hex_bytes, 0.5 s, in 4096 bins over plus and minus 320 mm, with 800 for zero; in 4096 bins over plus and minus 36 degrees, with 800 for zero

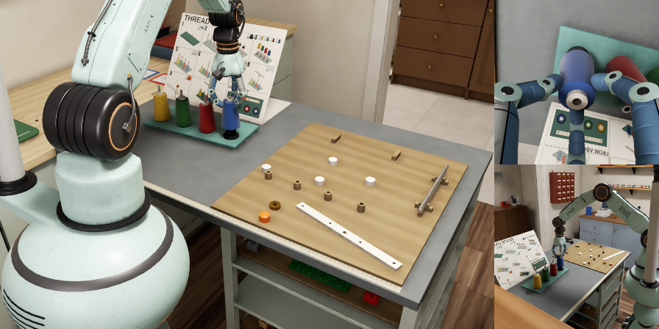R -60 579 1268, 0 100 0, -70 0 72, 35, tips 0 -25 146, 22 13 146, -22 13 146. Base. Camera 707, -1 53 85, 100 2 0

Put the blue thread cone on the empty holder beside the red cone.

80480981C800800800DC5800800800800800800800800800800800800
